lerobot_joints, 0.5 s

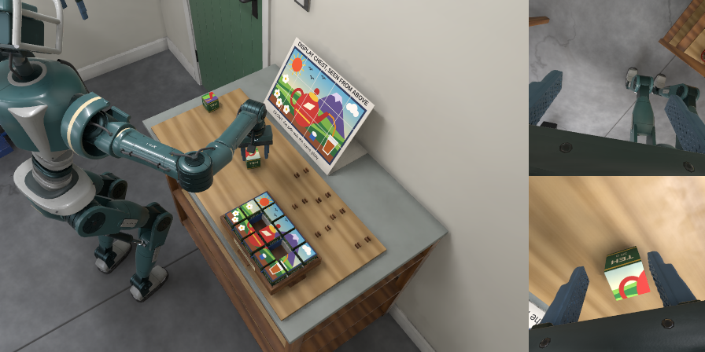R joints 117 86 -126 98 -90 81 148, 382 -500 900, -1 0 -100, -69 72 0, 64. L joints -19 129 24 101 126 -83 24, 414 358 1104, 0 0 -100, 0 -100 0, 110. Torso joints 375. Base. Camera -322 -1050 2011, 48 35 -81, 59 -81 0
{"right_j1.pos": 116.5, "right_j2.pos": 85.9, "right_j3.pos": -125.7, "right_j4.pos": 97.8, "right_j5.pos": -89.6, "right_j6.pos": 81.1, "right_j7.pos": 147.5, "right_grip.pos": 58, "left_j1.pos": -19.2, "left_j2.pos": 129.0, "left_j3.pos": 24.2, "left_j4.pos": 101.2, "left_j5.pos": 126.0, "left_j6.pos": -83.5, "left_j7.pos": 24.0, "left_grip.pos": 100, "t1.pos": 375.2, "forward.pos": 0.0, "left.pos": 0.0, "turn_left.pos": 0.0}

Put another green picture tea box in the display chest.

{"right_j1.pos": 113.5, "right_j2.pos": 80.0, "right_j3.pos": -125.8, "right_j4.pos": 97.5, "right_j5.pos": -87.5, "right_j6.pos": 76.9, "right_j7.pos": 146.1, "right_grip.pos": 58, "left_j1.pos": -19.1, "left_j2.pos": 129.0, "left_j3.pos": 24.2, "left_j4.pos": 101.1, "left_j5.pos": 126.0, "left_j6.pos": -83.5, "left_j7.pos": 23.9, "left_grip.pos": 100, "t1.pos": 375.2, "forward.pos": 0.0, "left.pos": -0.2, "turn_left.pos": 0.0}
